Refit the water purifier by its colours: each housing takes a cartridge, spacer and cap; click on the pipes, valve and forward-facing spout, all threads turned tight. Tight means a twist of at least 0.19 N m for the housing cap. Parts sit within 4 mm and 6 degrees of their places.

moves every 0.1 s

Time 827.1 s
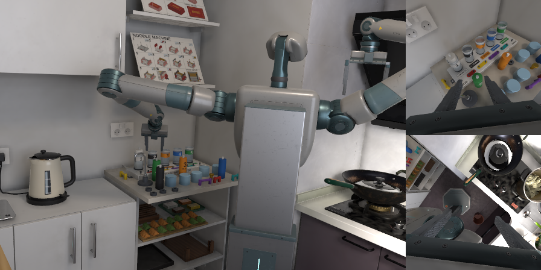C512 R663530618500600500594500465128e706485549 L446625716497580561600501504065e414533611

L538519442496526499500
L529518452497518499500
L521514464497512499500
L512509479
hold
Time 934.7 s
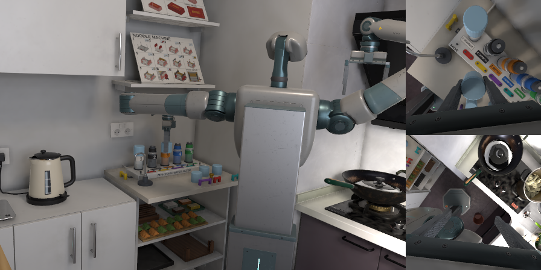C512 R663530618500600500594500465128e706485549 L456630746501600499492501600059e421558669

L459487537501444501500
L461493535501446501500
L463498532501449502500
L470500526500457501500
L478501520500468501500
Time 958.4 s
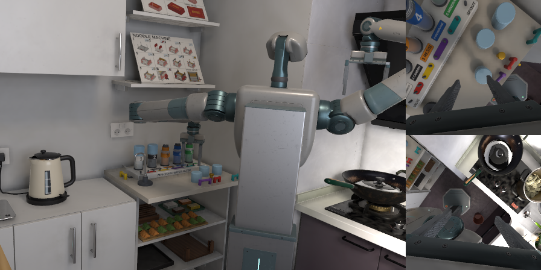C512 R663530618500600500594500465128e706485549 L495648737500600500600500491078e431571682

L527512494500464500500
L515506496500479500500
hold
L502500498
hold
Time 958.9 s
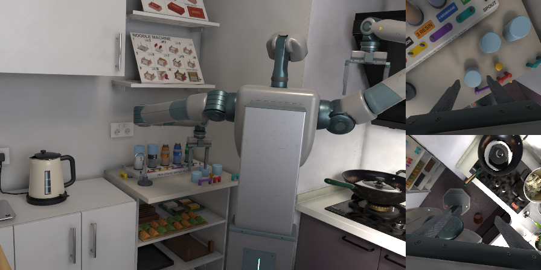C512 R663530618500600500594500465128e706485549 L502651735500600500597500524078e434574686

hold
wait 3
L499499499
hold
hold
hold
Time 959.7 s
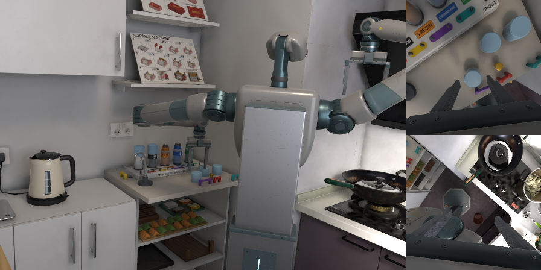C512 R663530618500600500594500465128e706485549 L502651735500600500597500524078e434574685

L499515499
L499530499
L499541499
L499539499
L500529499501500500500
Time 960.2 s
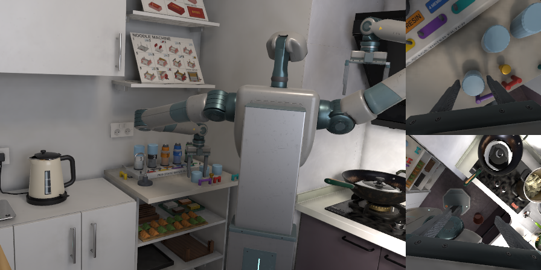C512 R663530618500600500594500465128e706485549 L502665735500600499597500524078e436579685

L500518499
L500508499
L500503499500499500466
hold
hold
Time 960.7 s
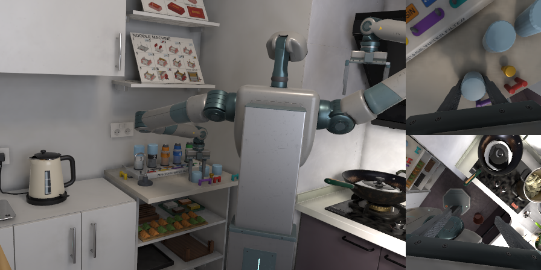C512 R663530618500600500594500465128e706485549 L502668735500600500597500525059e436581685

hold
L500497500501499500500
L497487502501493500500
L493474505500484500500
L485459512500468500500
L477450519500455499500
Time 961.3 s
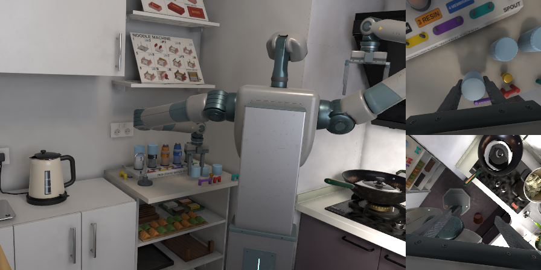C512 R663530618500600500594500465128e706485549 L499659738500600500588500548059e435578684

L469445526500445500500e491475498
L464445530500442500500e493477499
L460448534500441500500e496479502
L456452537500440500500e499484504
L454458539500440500500
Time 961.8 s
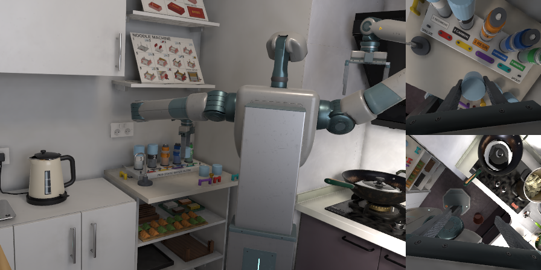C512 R663530618500600500594500465128e706485549 L482636753501600500517500599059e432569684

L454464539500440500500
L455473539500441500500
L455480538500441501500
L456489538500442501500
L459496535500446501500
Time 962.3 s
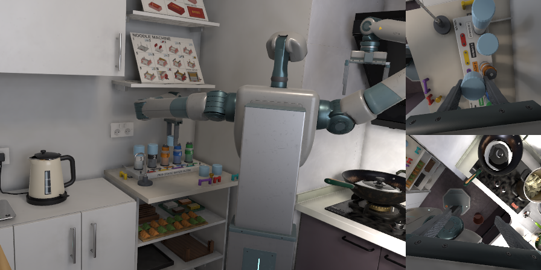C512 R663530618500600500594500465128e706485549 L464627769501600499440501580059e435567689

L466500529501456501500
L474502522501467502500
L485501512501481502500
L494500505
hold
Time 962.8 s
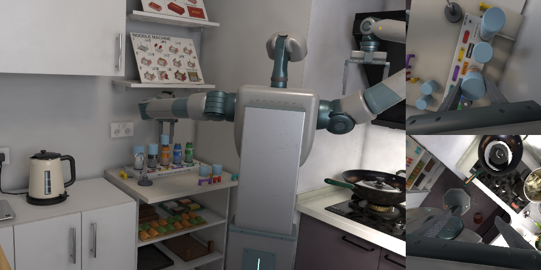C512 R663530618500600500594500465128e706485548 L453627779501600500410501544059e440567695

hold
hold
hold
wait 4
L502502499
L502507499
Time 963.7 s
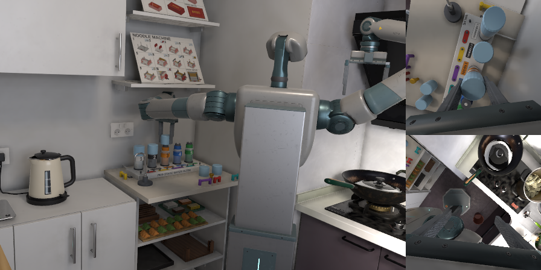C512 R663530618500600500594500465128e706485549 L453628779500600500410500544059e440567695

L502517499
L501525499
L500526499
L500521499
L500511499
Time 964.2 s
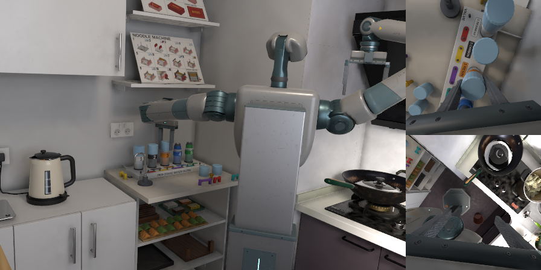C512 R663530618500600500594500465128e706485549 L454637779500600500410500544059e440571695

L501505498500504500500
L502502498500523500500
L502502498500546500500
L502502498500563500500
L502502498500569501500
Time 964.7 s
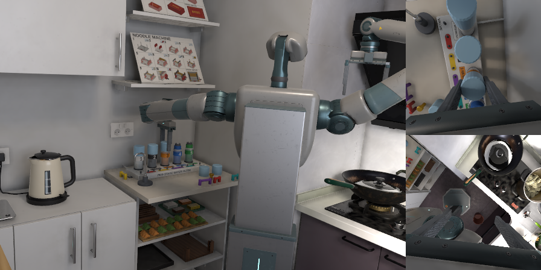C512 R663530618500600500594500465128e706485549 L453638779500600500446500584059e440571695

L502502498500571501500
L502502498500571500500
L502502498500571500500
L502502498500570500500
L502502498500571500500
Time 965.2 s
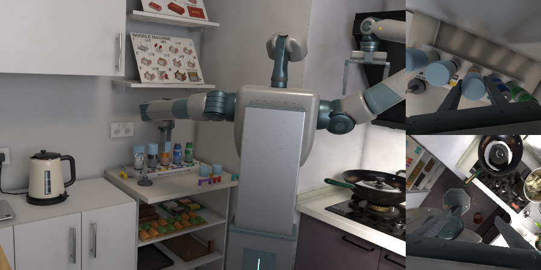C512 R663530618500600500594500465128e706485549 L453638779500600500547500588059e440570695

L502502498500571500500
L502501498501571500500
L502501498501571500500
L502501498501571500500
L502501498501571500500
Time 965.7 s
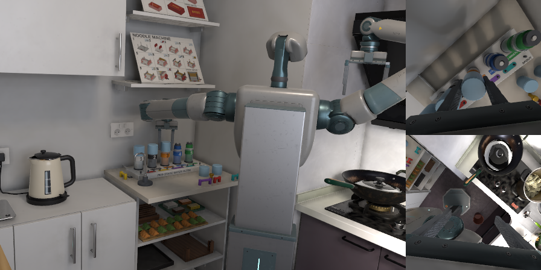C512 R663530618500600500594500465128e706485549 L453638779500600500600500501059e440569695

L502501498500570500500
L502501498500570500500
L502501498501571500500e498494500
L502501498501571500500
L502501498500571500500
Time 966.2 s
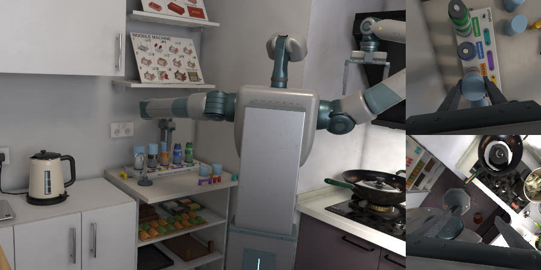C512 R663530618500600500594500465128e706486549 L453638779500600500549500413059e440567695

L502501498500571500500
L502501498500571500500
L502501498500570500500
L502501498500570500500
L502501498500571500500
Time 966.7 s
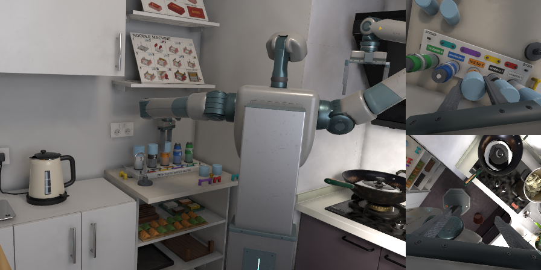C512 R663530618500600500594500465128e706485549 L453638779500600500448500415059e440566695

L502501498500570500500
L502500498500552500500
L502500498500527500511
L502500498500491500500
L502500498500462500500
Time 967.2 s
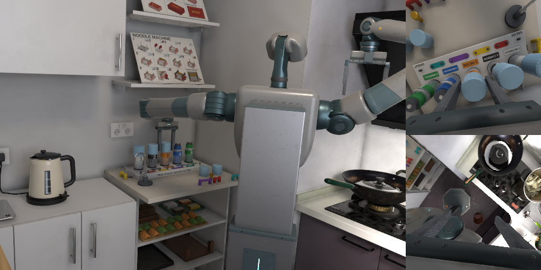C512 R663530618500600500594500465128e706486549 L454639779500600500416500446070e440566695

L500498499500442500500
L500498498500434500500
L500499498500432500500
L500499499501432500500
L500499499501433500500
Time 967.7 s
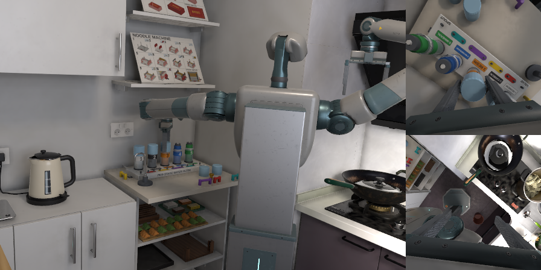C512 R663530618500600500594500465128e706486548 L454639779500600500499500400070e440567695

L500499499500433500500
L501498499500432500500
L501498499500432500500
L501499499500432500500
L501499499501432500500e500500500
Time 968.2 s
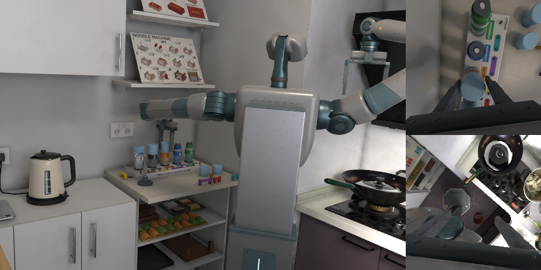C512 R663530618500600500594500465128e706486549 L454639779500600500586500449070e440568695

L501499499501432500500
L500498499501433500500
L500499498500433500500
L500499498500432500500
L501499499500432500500
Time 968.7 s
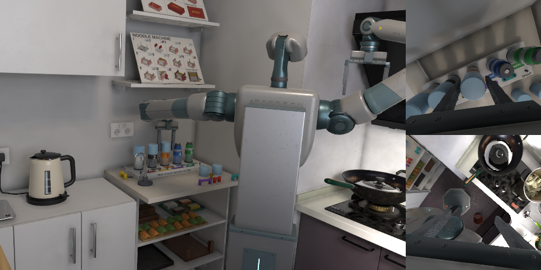C512 R663530618500600500594500465128e706485549 L454639779500600500592500538070e440569694

L501498499500432500500
L501498499500433500500
L500499499500433500500
L500499499500432500500
L501499499500432500500
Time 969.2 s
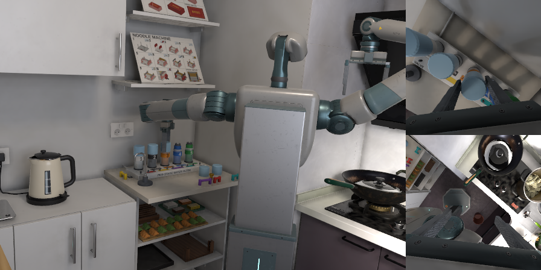C512 R663530618500600500594500465128e706485549 L454639779500600500504500600070e440570694

L501499499500432500500
L501499499500432500500e501500501
L500498499500432500500
L500498498500434500500
L500498498500451500500
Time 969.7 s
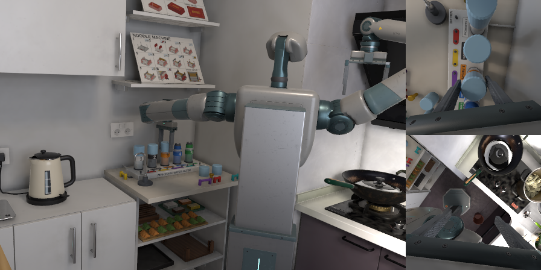C512 R663530618500600500594500465128e706486549 L454639779500600500422500563070e440571695

hold
L500499499500491500500
hold
L501499499
L501499499500502500486
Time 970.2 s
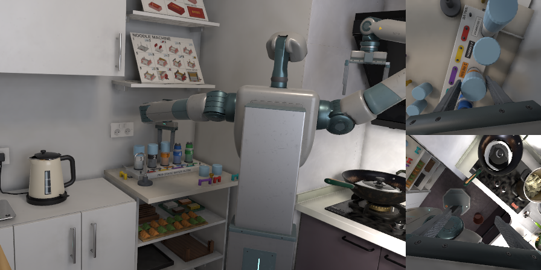C512 R663530618500600500594500465128e706486549 L454639779500600500410500543070e440571694

L501499499500520500500
L501499499500542500500
L502499498500561500500
L502499498500568500500
L502499498500570500500
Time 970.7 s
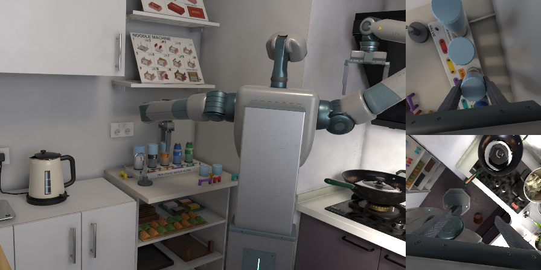C512 R663530618500600500594500465128e706486549 L453639779500600500460500592059e440570695

L502499498500571500500
L502499498500571500500
L502499498500571500500
L502499498500570500500
L502499498500570500500
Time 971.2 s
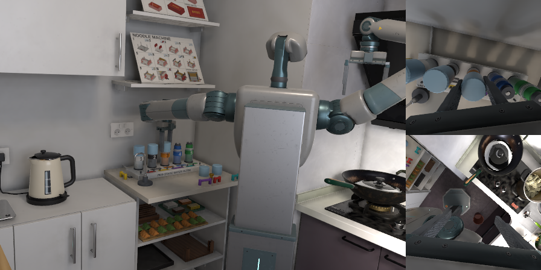C512 R663530618500600500594500465128e706486548 L453639779500600500561500579059e440570695

L502499497500571500500
L502499497500571500500
L502499497500571500500
L502499497500571500500
L502499497500571500500
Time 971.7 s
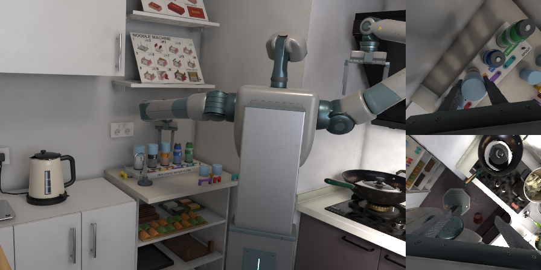C512 R663530618500600500594500465128e706486548 L453639779500600500599500484059e440569695

L502499497500571500500
L502499497500570500500
L502499497500570500500
L501499497500570500500
L501499497500571500500
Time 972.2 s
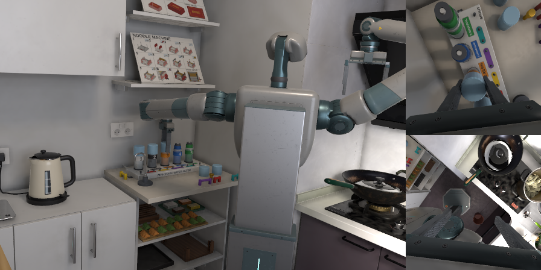C512 R663530618500600500594500465128e706486548 L454639779500600500534500406059e440568695

L501499497500571500500
L501499498500571500500e500495500
L501499498500571500500
L501499498500570500500
L501499498500570500500
